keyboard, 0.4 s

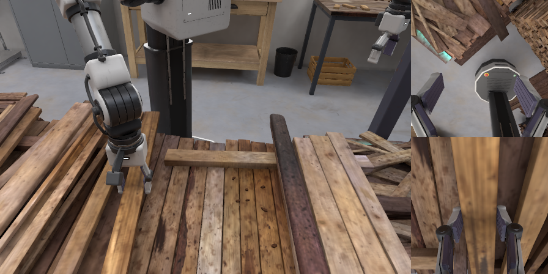R -150 485 442, 0 100 0, -100 0 -2, 46. L 546 322 836, 0 100 0, -76 0 -65, 96. Camera 538, 2 61 79, 100 -3 0

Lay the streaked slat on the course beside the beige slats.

R> r14 x10
